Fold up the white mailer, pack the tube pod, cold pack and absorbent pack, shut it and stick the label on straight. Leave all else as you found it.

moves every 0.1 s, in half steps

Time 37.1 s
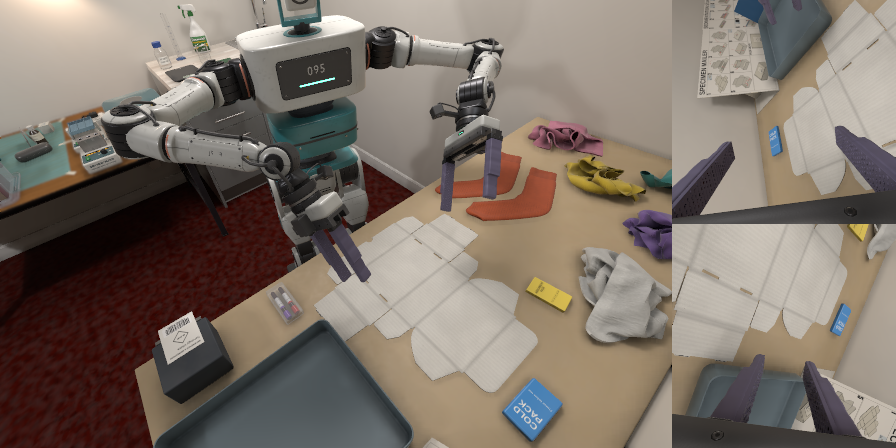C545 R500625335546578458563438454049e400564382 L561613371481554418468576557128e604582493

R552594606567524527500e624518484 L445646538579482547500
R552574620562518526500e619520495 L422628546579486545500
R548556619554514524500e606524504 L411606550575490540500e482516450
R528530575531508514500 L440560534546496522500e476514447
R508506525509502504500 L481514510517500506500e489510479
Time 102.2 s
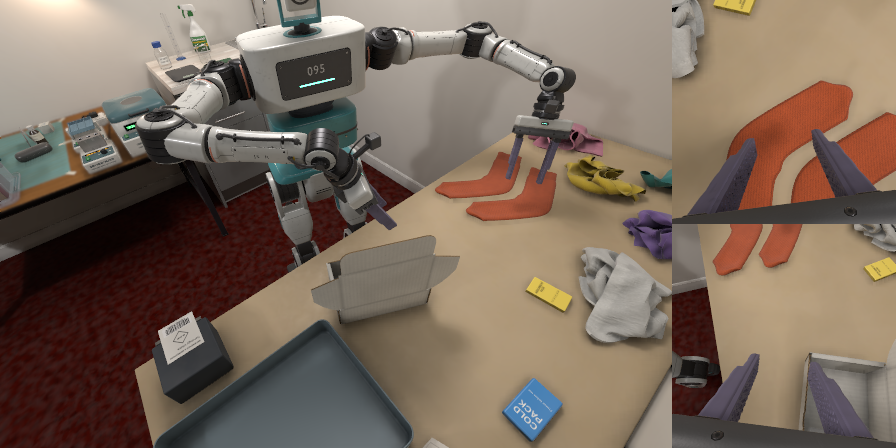C545 R522630386550584521529507405062e414567381 L630647430485592463406498533071e603576521

R524476553498430491500 L602528577503478495500
R527472563497430489500e565512502 L577520561503484497500
R535468573497432489500e575502507 L534510529
R528474559498448493500e568500509 L507504506
R513488528499476498500e532498506
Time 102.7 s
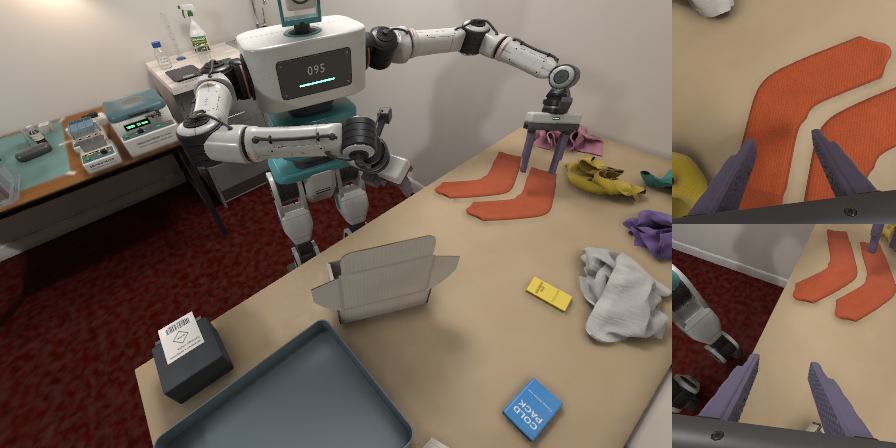C545 R529623402535581547580500440062e431570382 L646651443492593463402499521071e603575523

hold
hold
hold
hold
R500500500 B500500499
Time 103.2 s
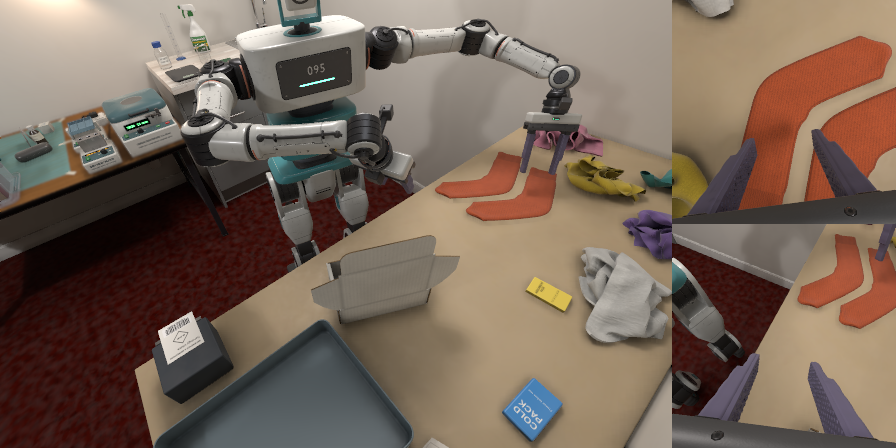C545 R530622403534581547581500441062e432570382 L645651443492593463402500521071e603575523

B502500494
B506500484
B511500472
L499500496 B515499460
R499500498 B519499451
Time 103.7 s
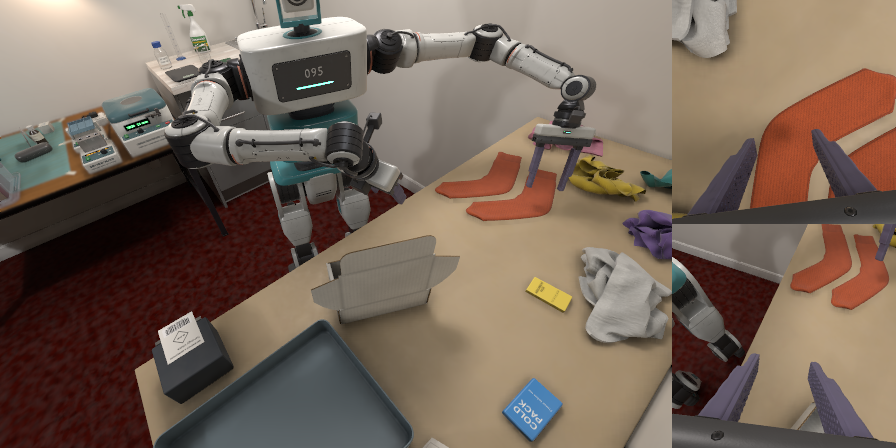C545 R524622394538581544576500435062e425570381 L642651424489593464404500529071e606575508

R497500497 L499500498 B522499443
L499500498 B525499436
B526498430
L499500498 B528498426
B528498425
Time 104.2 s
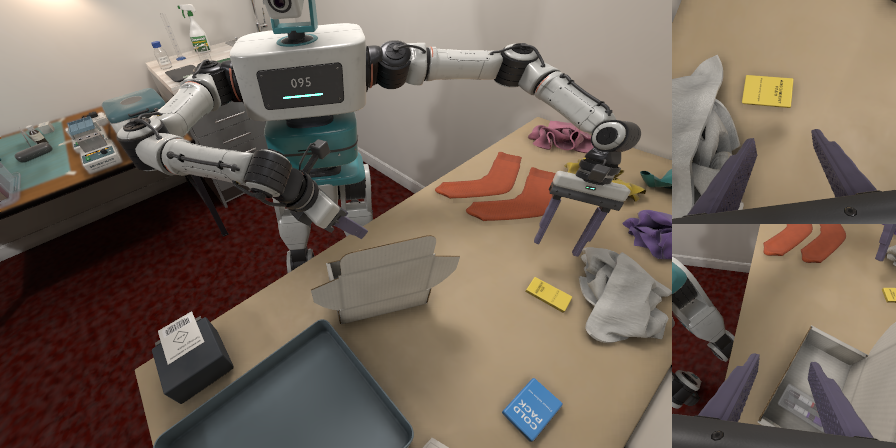C545 R497622367549581532554500416062e401570382 L619651362479593469417500555071e609575458

B528498426
B527498428
B526498431
B524499436
B521499444
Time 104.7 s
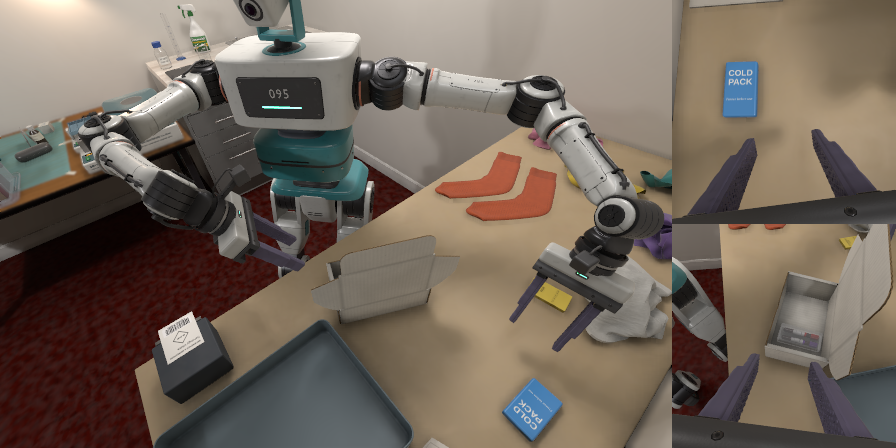C545 R466622350556581518530500405062e377570390 L583651312472593476434499575071e598575406

L501500502 B518499453
B514499463
R502500500 B510500474
L504500501 B505500485
R504500501 L506500501
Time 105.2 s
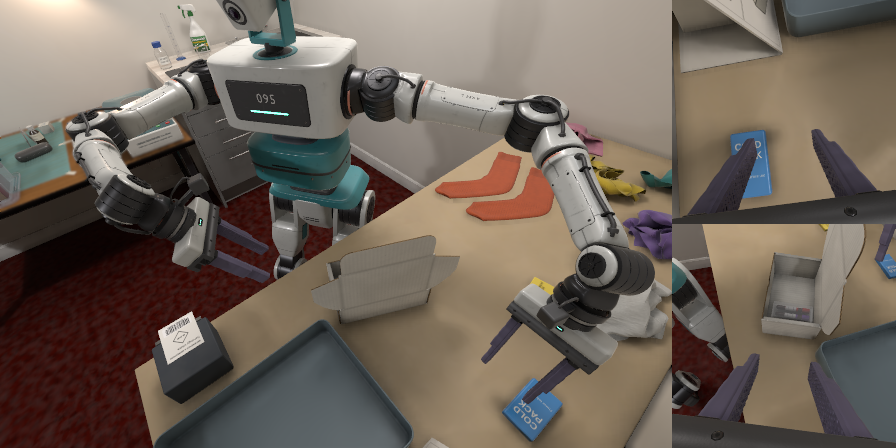C545 R453622345558581512520500402062e367570396 L565652295469593479443500582071e588575384

L503498503
hold
hold
hold
hold
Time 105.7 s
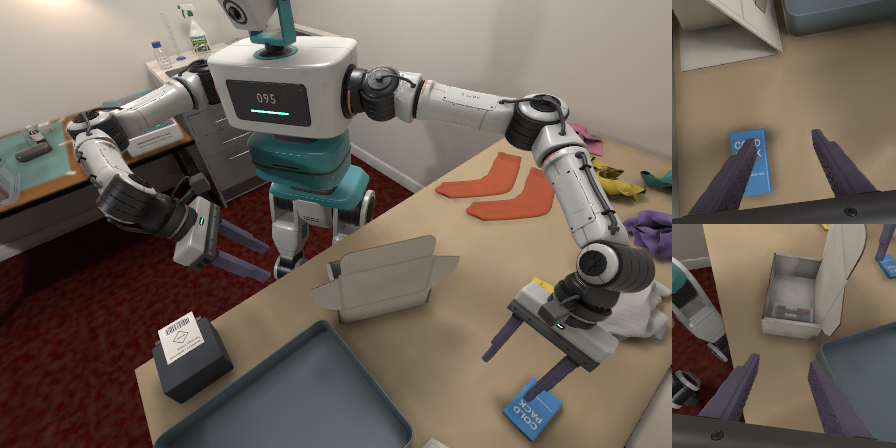C545 R453622345557581512520500402062e367570396 L565651296469593479442500582071e589575384

L526512486
L554526473
L562530468
L557528469
L535532476
